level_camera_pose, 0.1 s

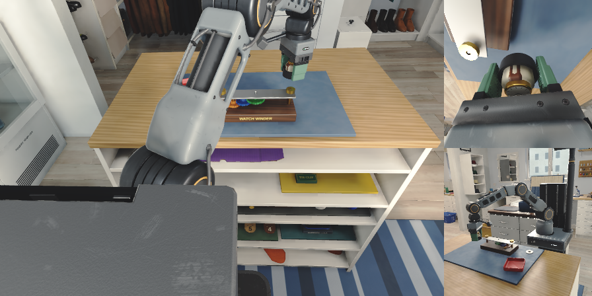R 194 399 753, -1 100 -1, -30 0 95, 57. Base. Camera 503, -3 68 73, 100 5 0
R548600438499600499470500595057 B500500500

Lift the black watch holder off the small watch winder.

R555608442500600500499500600047
